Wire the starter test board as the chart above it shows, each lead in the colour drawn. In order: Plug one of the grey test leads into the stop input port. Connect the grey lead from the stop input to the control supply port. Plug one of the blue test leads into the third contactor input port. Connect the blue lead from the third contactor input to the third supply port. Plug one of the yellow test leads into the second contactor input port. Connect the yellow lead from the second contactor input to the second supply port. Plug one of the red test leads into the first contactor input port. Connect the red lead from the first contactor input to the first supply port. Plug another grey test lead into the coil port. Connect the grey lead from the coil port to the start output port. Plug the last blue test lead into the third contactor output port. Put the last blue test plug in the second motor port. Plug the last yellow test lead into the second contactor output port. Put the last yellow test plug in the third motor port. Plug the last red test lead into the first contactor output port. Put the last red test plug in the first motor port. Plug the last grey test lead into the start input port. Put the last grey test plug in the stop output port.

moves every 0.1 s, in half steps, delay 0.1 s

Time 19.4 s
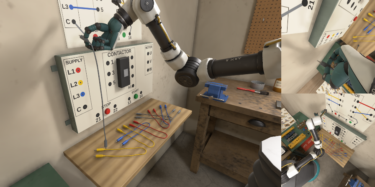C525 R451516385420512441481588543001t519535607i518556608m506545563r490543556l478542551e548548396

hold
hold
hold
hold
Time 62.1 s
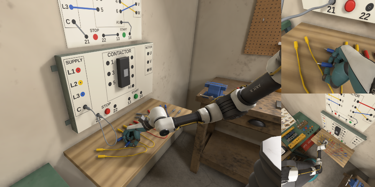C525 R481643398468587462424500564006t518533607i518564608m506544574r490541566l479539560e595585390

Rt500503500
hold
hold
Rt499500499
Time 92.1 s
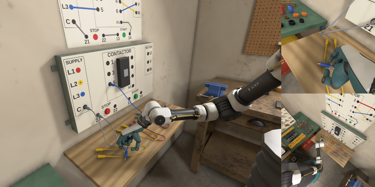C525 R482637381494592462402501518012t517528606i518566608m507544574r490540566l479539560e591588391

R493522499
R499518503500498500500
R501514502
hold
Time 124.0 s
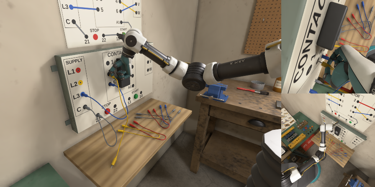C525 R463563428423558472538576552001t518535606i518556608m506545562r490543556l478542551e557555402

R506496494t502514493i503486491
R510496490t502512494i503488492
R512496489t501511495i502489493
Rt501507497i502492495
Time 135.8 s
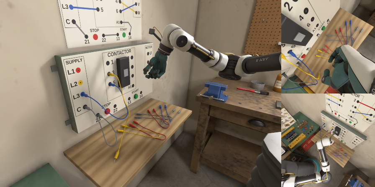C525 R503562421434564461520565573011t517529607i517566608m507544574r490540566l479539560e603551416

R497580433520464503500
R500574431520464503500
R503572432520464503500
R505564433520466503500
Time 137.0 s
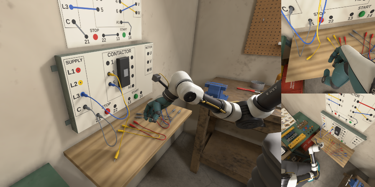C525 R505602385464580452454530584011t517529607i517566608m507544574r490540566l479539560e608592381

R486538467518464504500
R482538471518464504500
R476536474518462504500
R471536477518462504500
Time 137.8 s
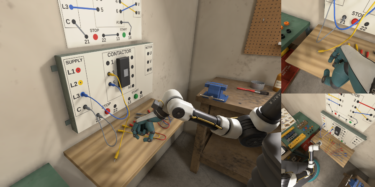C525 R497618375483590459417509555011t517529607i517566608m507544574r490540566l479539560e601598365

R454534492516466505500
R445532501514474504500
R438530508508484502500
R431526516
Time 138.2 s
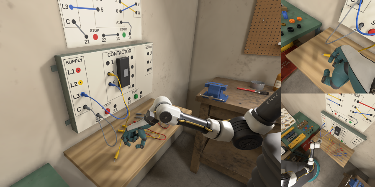C525 R488626374489593466406501535011t517529607i517566608m507544574r490540566l479539560e592597362

R433524520
R457514513501500502500
R483504503
hold
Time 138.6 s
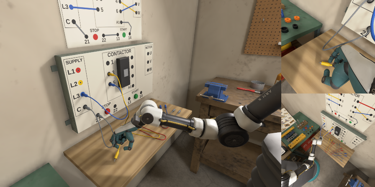C525 R475631378490594467405501531011t517529607i517566608m507544574r490540566l479539560e580593361

R503494498
hold
hold
hold
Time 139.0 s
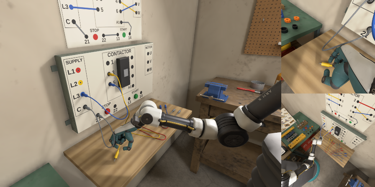C525 R475631378489594467405500531011t517529607i517566608m507544574r490540566l479539560e580593361

hold
R502496499
hold
hold
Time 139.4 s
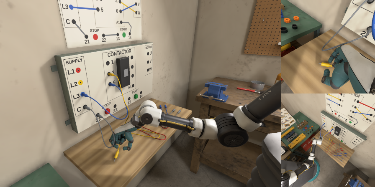C525 R475631378489594467405500532011t517529607i517566608m507544574r490540566l479539560e579593361

hold
hold
R492514502500494500500
R482530505500490500500
R476536507500486500500
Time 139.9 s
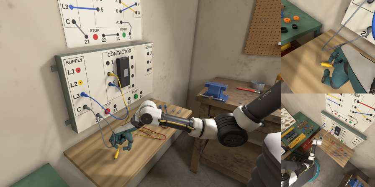C525 R474632378489594467405500530011t517529607i517566608m507544574r490540566l479539560e579592362

R478532506502488499500
R487526505502492499500
R495522503
R502516503501498502500
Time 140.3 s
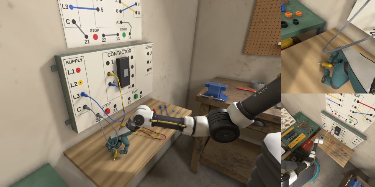C525 R470640380493594467403501522011t517529607i517566608m507544574r490540566l479539560e572588363

R504512502
R504506502
hold
hold
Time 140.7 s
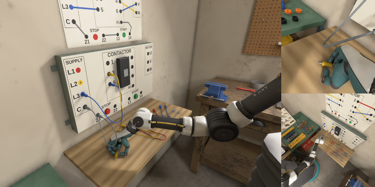C525 R470643381493594467402500522011t517529607i517566608m507544574r490540566l479539560e571588363

R501496497t500505500i500495500
hold
Ri501495500
Ri501495500
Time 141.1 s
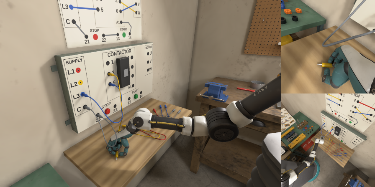C525 R470643381493594467402500522006t517532607i518562608m507544574r490540566l479539560e571588363

Ri501495500
Rt500499499i500497499
Rt501507495i501491495m500500498r500500498l500500498
Rt502514493i503486492m500500497r500500497
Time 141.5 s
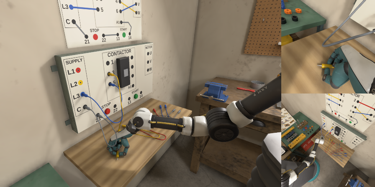C525 R470643381493594467402500522004t517532607i518558608m507544574r490540566l479539560e571588363

Rt502516492i503486491m500500497r500500497l501500497
Rm500500497r500500497
Rt501515492i503486491m500500497r500500497l501501498
Ri503485491m500500497r500500497l500501498
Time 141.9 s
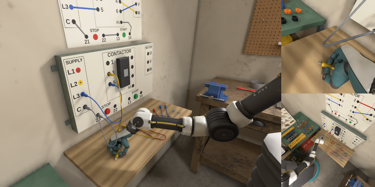C525 R470643381493594467402500522001t518535606i519557608m507544570r490540562l479539556e571588363

Rm500500497r500500497l500500498
Rt501515491m500500497l500500498
Rt501516491m500500497r500501497l500501498
hold
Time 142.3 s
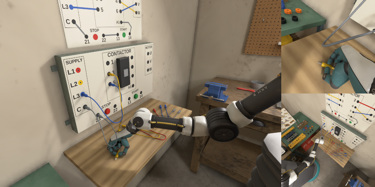C525 R470643381493594467402500522000t518535606i519557608m507544566r490540559l479540554e571588363

R502496496i503484490m500501498l500501498
hold
Rm500501498r499501499l500501499
hold
hold
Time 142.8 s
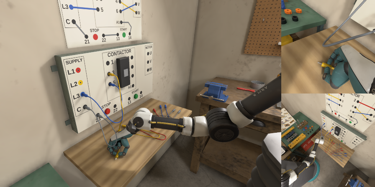C525 R470643381493594467402500522001t518535607i519557608m507545562r490542556l478542551e572588363

R505484504r500502499
R505470513
R507450521
R511438519
R522432485509502504500
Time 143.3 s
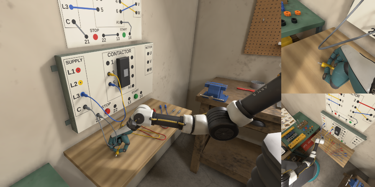C525 R471638383492594467402500522001t518535607i519556608m507545562r490543556l478542551e573588365

R532432447521504509500
R545422429524510514500
R551408436519516517500
R555396455513522518500
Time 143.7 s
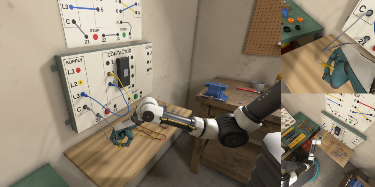C525 R476625377486596478403492525001t519535607i519556608m507545562r490543556l478542551e582594359

R552392470507524517500
R548388484500524516500
R541386491494524515500
R523382496488520511500
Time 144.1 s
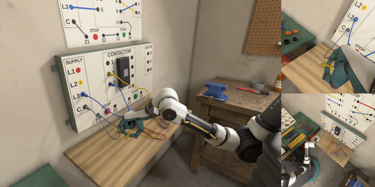C525 R486604371472595486410479539001t519535607i519556608m507545562r490543556l478542551e590599350

R504380500483512507500
R479382503478502498500
R459386505476494490500
R451388507477486483500
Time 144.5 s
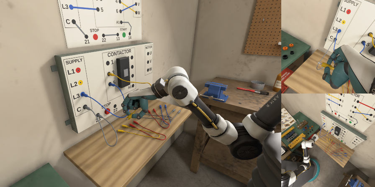C525 R488584371465592482416477549001t519535607i519556608m507545562r490543556l478542551e582596353

R457392506476482477500
R479404496477484476500
R499422482480490477500
R505454484484502484500
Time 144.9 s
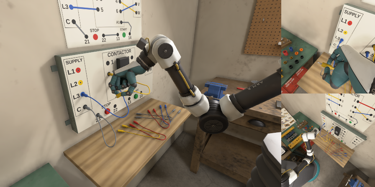C525 R480561371481590461409499542001t519535607i519556608m507545562r490543556l478542551e561579366

R499480494486512492500
R492500502488516495500
R490502506486518496500
R485502511484524495500
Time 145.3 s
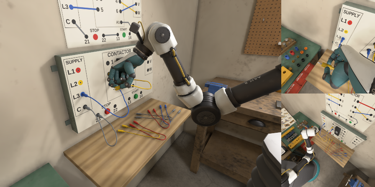C525 R480555370486587453412511546001t519535607i519556608m507545562r490543556l478542551e556574367

R484502512481532495500
R482502513479534496500
R482502513478534494500
R482502513478534494500
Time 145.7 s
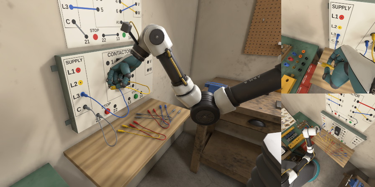C525 R476556372479581445423521560001t519535607i519556608m507545562r490543556l478542551e556573367

R482502513478534494500
R482502513478534494500
R482502513478534494500
R482502513479534496500
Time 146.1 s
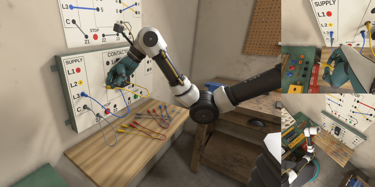C525 R471557375469573439440535572001t519535607i519556608m507545562r490543556l478542551e555572368

R481504511479534496500
R481502511478534494500
R481502511478534494500
R484502512478534494500
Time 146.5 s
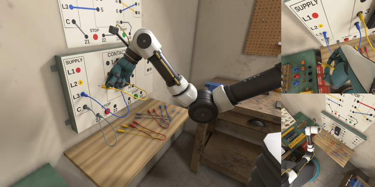C525 R467558378457565437459548578001t519535607i519556608m507545562r490543556l478542551e553571367

R484502512478534494500
R483502510478534494500
R483502510478534494500
R483502510478534494500
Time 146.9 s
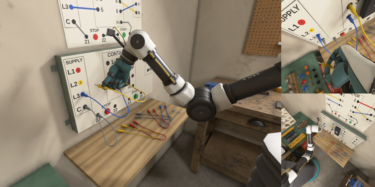C525 R462559381445557439480562576001t519535607i519556608m507545562r490543556l478542551e551568366

R483502510478534494500
R483502510478534494500
R481500511478534494500
R481500511478534494500
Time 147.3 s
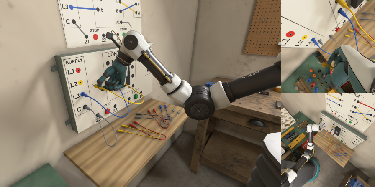C525 R458560384434551445501574568001t519535607i519556608m507545562r490543556l478542551e549566366

R482502508478534494500
R482502508478534494500
R482502508478534494500
R480500509479532496500
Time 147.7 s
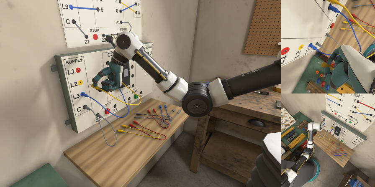C525 R453561386424546455519583553001t519535607i519556608m507545562r490543556l478542551e546562365

R479500512482530496500
R471498521486520496500
R465496527494510497500
R474494519497504499500
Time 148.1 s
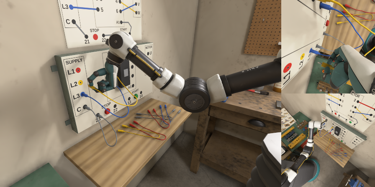C525 R447562390417543465530588537001t519535607i519556608m507545562r490543556l478542551e543557365

hold
hold
R505496497
hold
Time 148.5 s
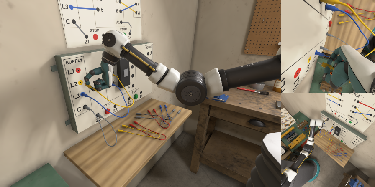C525 R444561393417543465531588535001t519535607i519556608m507545562r490543556l478542551e541552366

hold
R490496506
R477496513
R473496518
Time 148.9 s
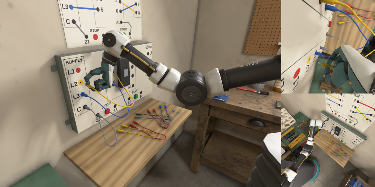C525 R443561393417543465531588535001t519535607i519556608m507545562r490543556l478542551e541551366

R478496515500502500500
R485496511
R493496504
hold
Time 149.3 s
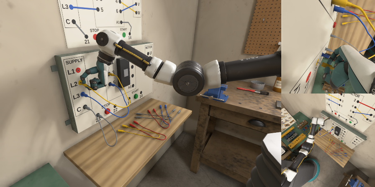C525 R438562397417543466532588535001t519535607i519556608m507545562r490543556l478542551e538543366

R502496499
hold
hold
hold
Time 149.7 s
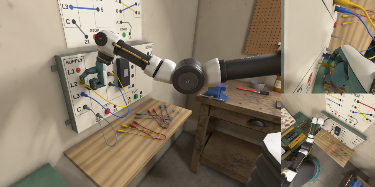C525 R438562397417543466532588535001t518535607i519556608m507545562r490543556l478542551e538542366

hold
R503494501
R502492503
R498492505
R497492506
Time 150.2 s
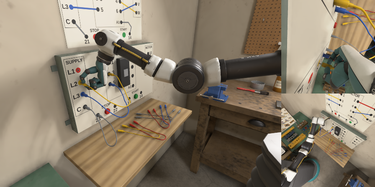C525 R438561398417543466532588535001t518535607i519557609m507545562r490543556l478542551e538542366

R493494508
R492494507
R496494505
hold
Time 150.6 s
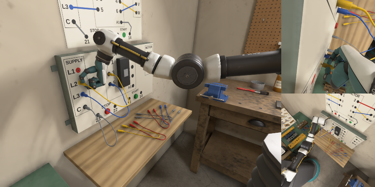C525 R436561399417543466532588535001t516535606i519557609m507545562r490543556l478542551e537538367

hold
hold
R500494500t502508496i502491495
Rt501500500i500499500
R502494499t500498500i499502500
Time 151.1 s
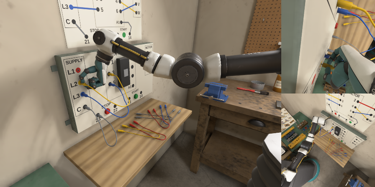C525 R436561399417543466532588535001t516535606i519557609m507545562r490543556l478542551e537538367

R504494495t500495501i499504500
R509498488
R511498480t500498500
R515498478t501501499i500503499m500499505r500498504l500498504
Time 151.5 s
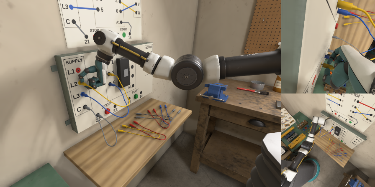C525 R436561399416543466532588535007t516531607i518560609m507545562r490543556l478542551e537540367

R516498479i500502499m500498507l500499503
R511498487m500499508r500498506l501498505
Rm499500506l500500503
Rm499500505r500500504l500500503
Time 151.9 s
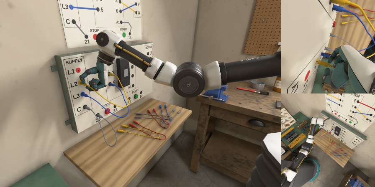C525 R439561396416543466532588535006t517532606i518563608m507543569r490541560l478540555e538545366

Rt500505500i500495500m500500503r500499504l501499504
Rl501499503
Ri500495500
Ri500499499r500500501
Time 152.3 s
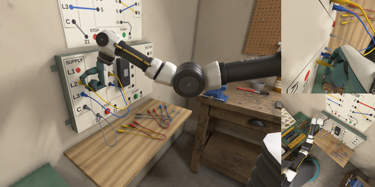C525 R439562396416543466532588535001t517535606i518559608m506543574r490540565l479539559e538545365

Rt500498499i500497498
Rt501501498i501494497m500500498r500501498l500500498
Rt501503497m500500497r500500497l501500497
Rt501504498i501495498m500500497r500500497
